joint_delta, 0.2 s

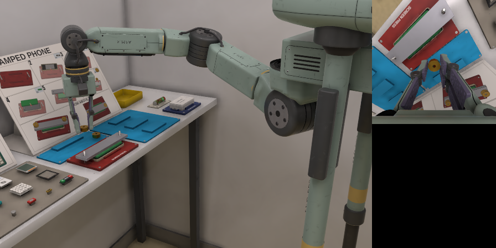R joints 22 104 -87 78 -77 96 -94, 789 182 902, 0 0 -100, 49 87 0, 24. Torso joints 597. Base. Camera -131 837 1332, 59 -72 -37, -78 -63 -2

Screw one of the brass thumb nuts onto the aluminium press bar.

R494493522539495511293495 B500500500
